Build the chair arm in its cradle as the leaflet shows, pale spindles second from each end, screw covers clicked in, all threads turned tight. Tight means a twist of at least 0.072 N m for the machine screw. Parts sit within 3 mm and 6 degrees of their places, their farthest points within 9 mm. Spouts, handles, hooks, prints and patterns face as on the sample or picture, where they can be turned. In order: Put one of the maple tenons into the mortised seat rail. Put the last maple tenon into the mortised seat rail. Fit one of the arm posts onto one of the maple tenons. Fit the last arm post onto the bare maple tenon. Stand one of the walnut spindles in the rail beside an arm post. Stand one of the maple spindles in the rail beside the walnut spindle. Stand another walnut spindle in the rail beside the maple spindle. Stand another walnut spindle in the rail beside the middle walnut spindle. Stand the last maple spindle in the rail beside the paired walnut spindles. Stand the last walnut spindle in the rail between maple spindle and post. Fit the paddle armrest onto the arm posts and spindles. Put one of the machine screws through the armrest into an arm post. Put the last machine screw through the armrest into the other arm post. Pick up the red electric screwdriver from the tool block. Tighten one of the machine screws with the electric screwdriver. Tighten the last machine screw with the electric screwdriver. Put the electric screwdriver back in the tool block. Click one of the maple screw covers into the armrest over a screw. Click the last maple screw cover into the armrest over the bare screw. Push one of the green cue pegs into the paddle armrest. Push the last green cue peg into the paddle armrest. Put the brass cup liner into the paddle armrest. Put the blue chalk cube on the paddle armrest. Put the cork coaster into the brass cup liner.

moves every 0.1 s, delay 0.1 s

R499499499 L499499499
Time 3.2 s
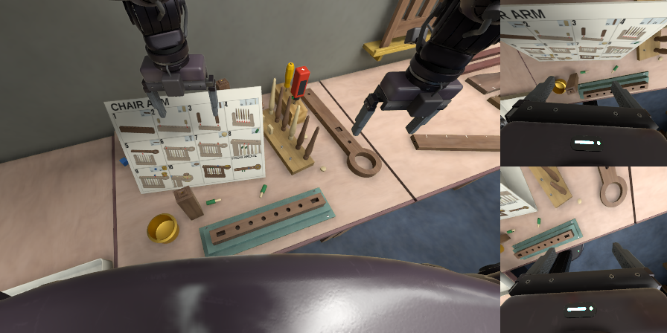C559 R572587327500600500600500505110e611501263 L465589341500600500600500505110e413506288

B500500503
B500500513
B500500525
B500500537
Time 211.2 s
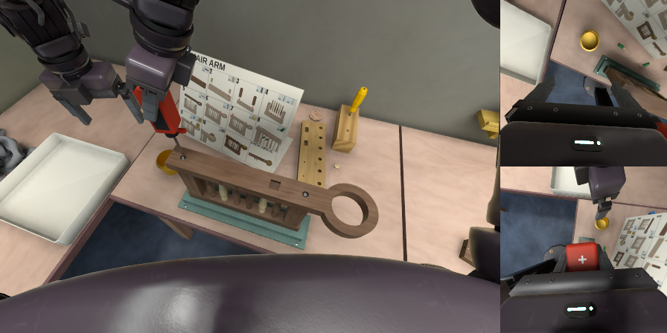C559 R459566321458591505510500599042e561510305 L423589335500600500600500505110e391508269

hold
hold
R501500500
R500498500
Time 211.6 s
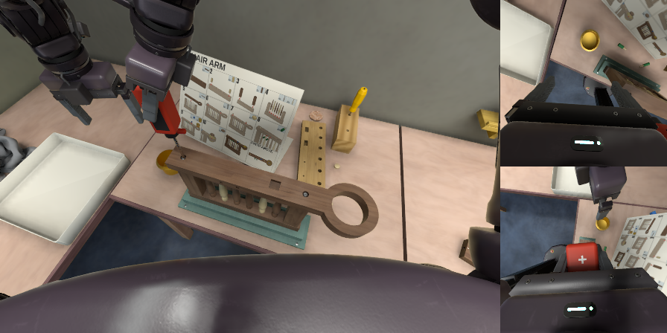C559 R459566321458591504510501600042e562510305 L423589335500600500600500505110e391508269

hold
R501499499
R502501498
R502502498
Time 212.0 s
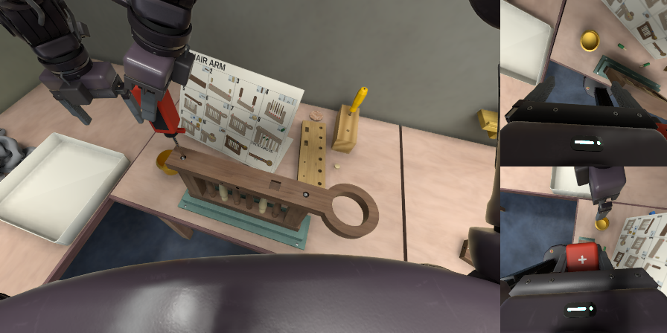C559 R458566321458591504510500599042e561510305 L423589335500600500600500505110e391508268

hold
hold
hold
R501500499
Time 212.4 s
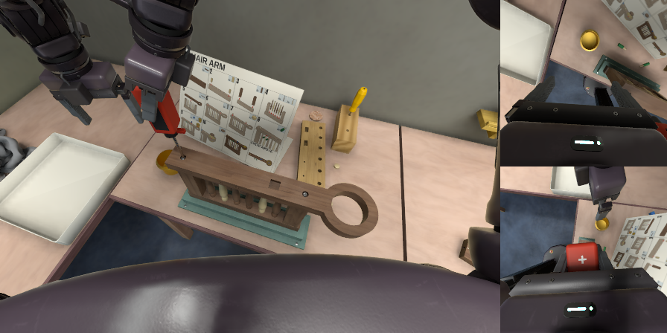C559 R458566321458591504510500600042e561510305 L423589335500600500600500505110e391508269

R501498499
hold
R502499499
R502500499
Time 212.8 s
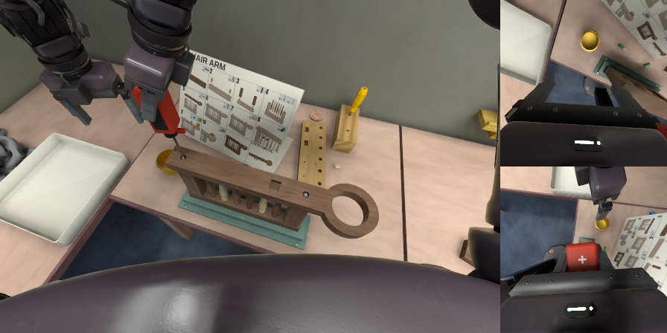C559 R458566321458591504510500599042e561510305 L423589335500600500600500505110e391508268

R502501499
R502501499
hold
hold
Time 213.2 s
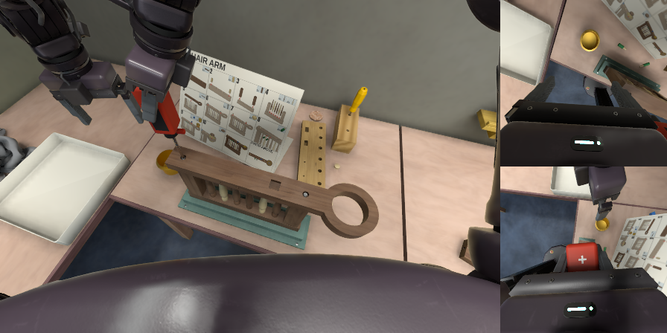C559 R458566321457590504510500599042e562511305 L423589335500600500600500505110e391508269

R502504499
R502508498
R502508498
hold
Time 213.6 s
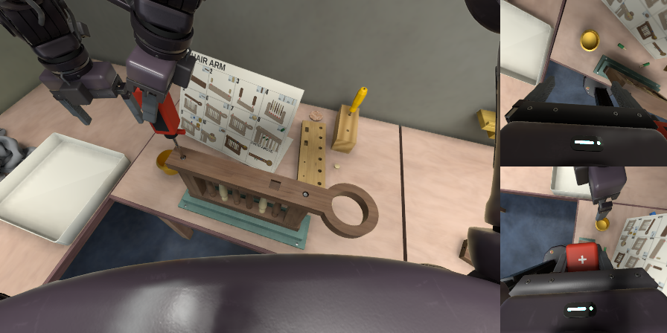C559 R458567321457590504510500599042e562511306 L423589335500600500600500505110e391508269

hold
hold
R502508500
hold
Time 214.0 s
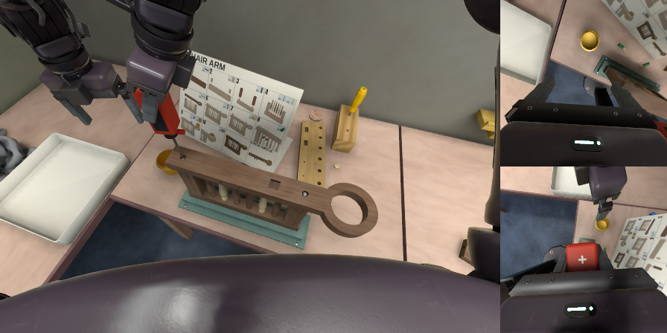C559 R458567321457590504510500600042e561511306 L423590335500600500600500505110e391508269

R502508499
hold
hold
hold
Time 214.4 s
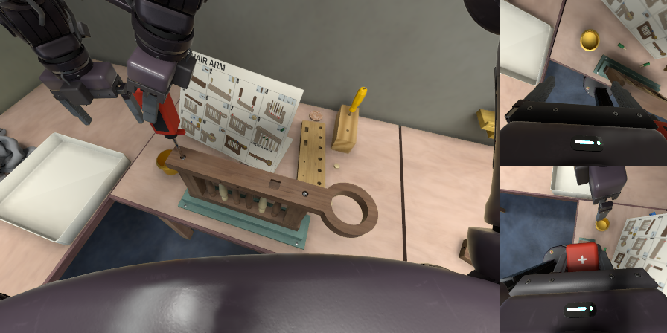C559 R458567322457590504510500600042e561511306 L423589335500600500600500505110e391508269

hold
R502508499
hold
hold
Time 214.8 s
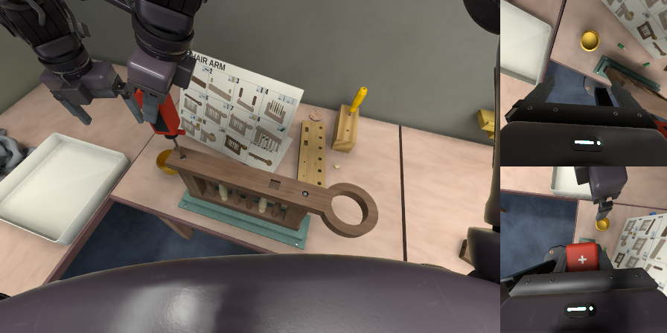C559 R458567321457590504510500600042e562511306 L423589335500600500600500505110e391508269

hold
hold
hold
hold
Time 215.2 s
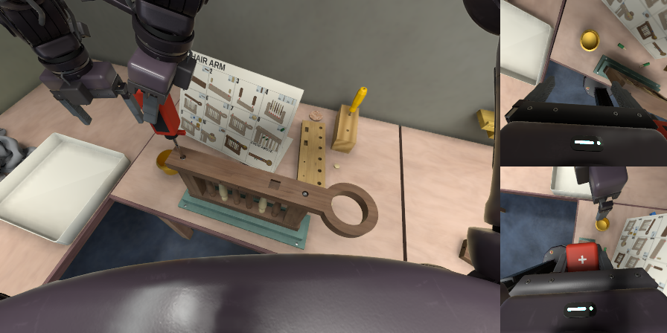C559 R458567321457590504510500600042e562511306 L423589335500600500600500505110e391508269

hold
R502507499
hold
hold
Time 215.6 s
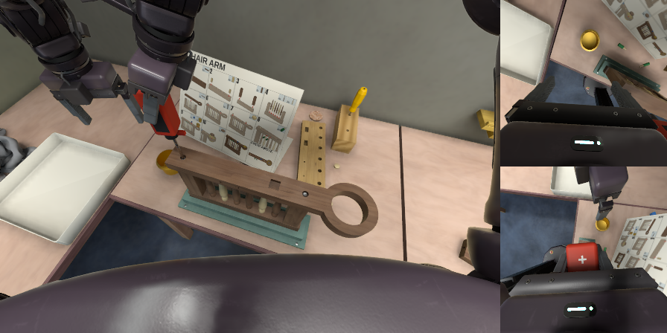C559 R458567321457590504510500600042e562512306 L423589335500600500600500505110e391508269

hold
hold
R502507500
R502507500
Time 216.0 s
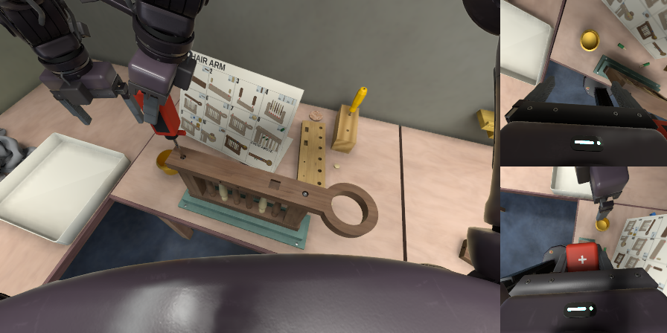C559 R458568321457590504509500600042e562511306 L423589335500600500600500505110e391508269

hold
hold
hold
hold
hold
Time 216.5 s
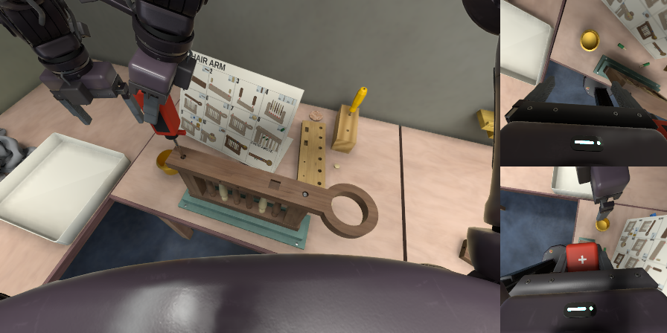C559 R458568321457590504508500600042e561511306 L423589335500600500600500505110e391508269

R502508499
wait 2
R502503500
R502499500e497496498
R502498499500502499500
R502498498500501499500
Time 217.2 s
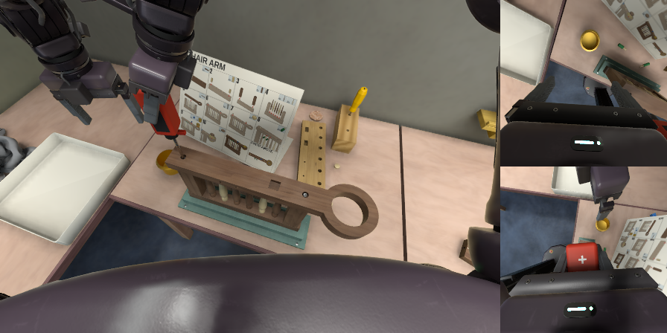C559 R458567321457590503508500600042e562511305 L423589335500600500600500505110e391508269

R502498498500498499500
R502498497500494499500
R502498497501492499500
R502498498500492499500
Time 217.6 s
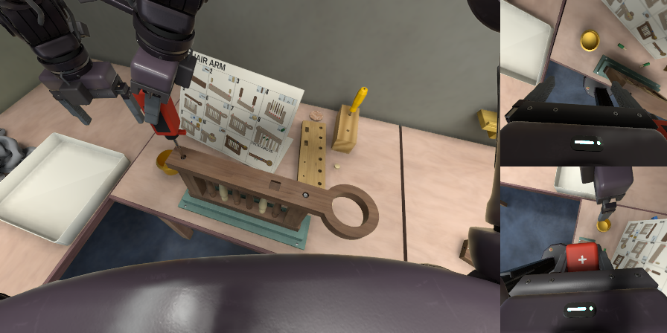C559 R458567321457590501502500600042e562511305 L423589335500600500600500505110e391508268

R502498498500495499500
R502498498
R502494498
R503491498
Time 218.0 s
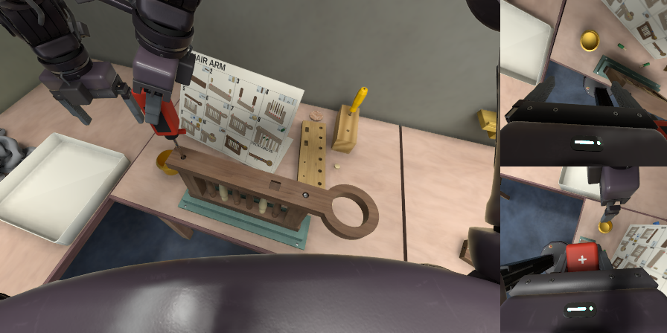C559 R458567321458591498496500600042e561510305 L423589335500600500600500505110e391508268

R502493498
hold
R501499499
hold
hold
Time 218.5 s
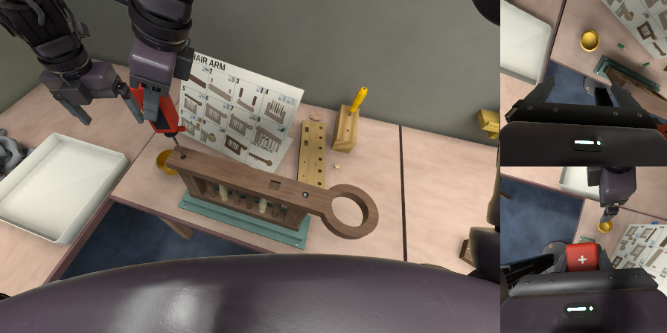C559 R458565321458591499496500600042e561509304 L423589335500600500600500505110e391508268

hold
R504484498500498500500
R509471498500496500500
R523465496499491499500
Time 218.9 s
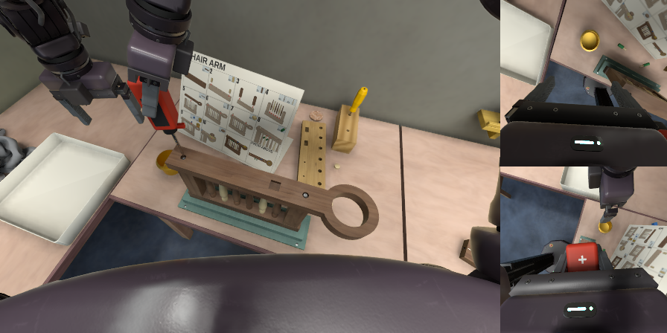C559 R459561321458591498494500600042e561508304 L423589335500600500600500505110e391508268

R537468493498485499500e519479482
R546477492497483498500e525479480
R552488490496482498500e526485483
R554499487495482498500e527488482
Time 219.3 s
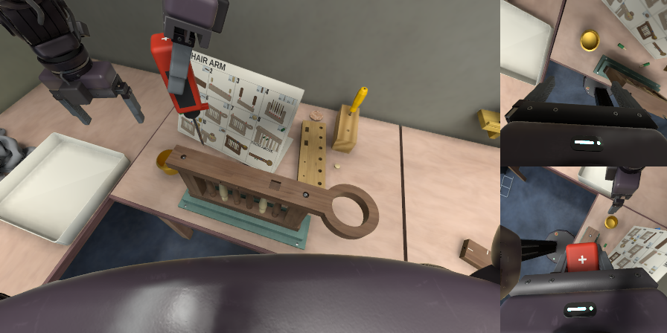C559 R475550318463592486472504596042e569500297 L423589335500600500600500505110e391508268

R555506486495482497500e525489481
R556507485496482497500e522489480
R556506484497481498500e520485473
R556505482499481499500e520485469
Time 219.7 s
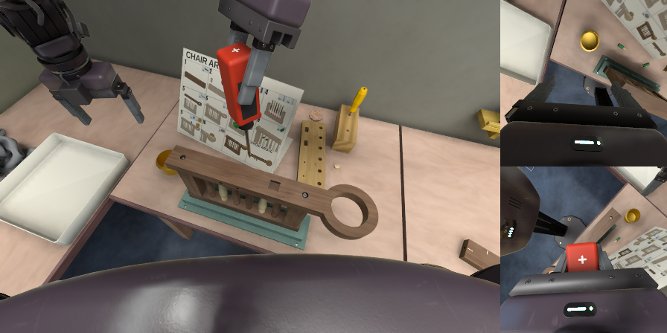C559 R499552313472591470447511584042e582496288 L423589335500600500600500505110e391508268

R555506480500482501500e522489470
R551511478502482504500e530499473
R546517477504483506500e536511479
R536518479504487506500
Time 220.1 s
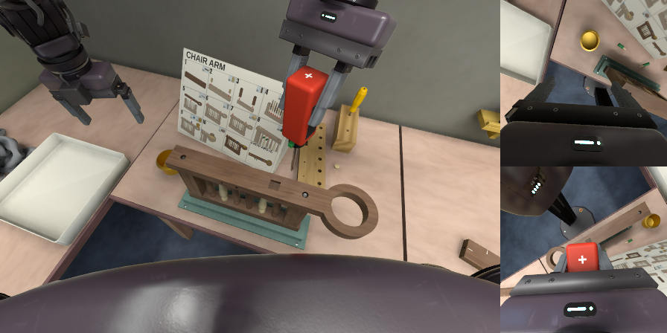C559 R521556305477591466426506567042e594492276 L423589335500600500600500505110e391508269

R524516483503491505500
R512509490501495502500
hold
hold
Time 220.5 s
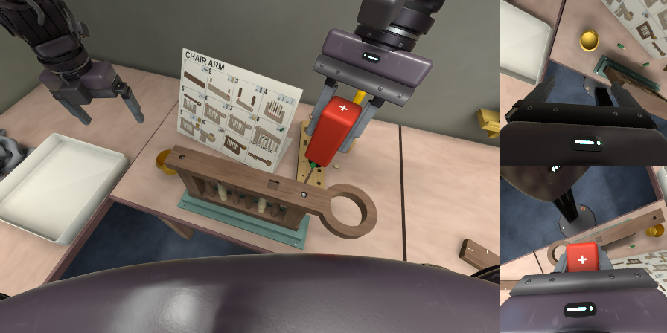C559 R529562299475591466418500558042e606499270 L423589335500600500600500505110e390508269

R499499499500500500500
hold
hold
hold
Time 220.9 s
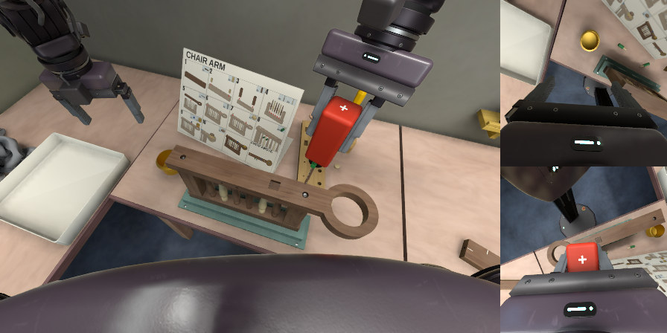C559 R529562299476591466418500558042e606499270 L423589335500600500600500505110e391508269

hold
R499499498
hold
hold
